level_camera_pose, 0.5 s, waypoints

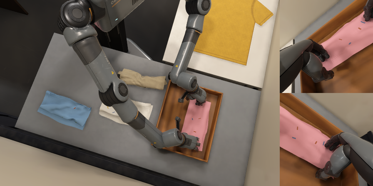R 249 1139 -12, 0 100 7, 94 3 -33, 76, tips 17 0 123, 28 93 124, 6 93 124, -17 93 121. L 292 1130 191, -11 99 -4, -94 -9 32, 39, tips 17 -19 123, 26 -75 125, 6 -75 124, -15 -75 121. Base. Camera 1165, 0 98 20, 100 0 0
R562785247500600507594503467076t500500500i500500500m500500500r500500500 L573782298489599496406491532039t500500500i500500500m500500500r500500500 B500500500

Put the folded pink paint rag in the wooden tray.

R562785247499600508594503467077t500502500i500498500r500498500 L567783300489599496406491532040t500502500i500498500m500498500r500498500
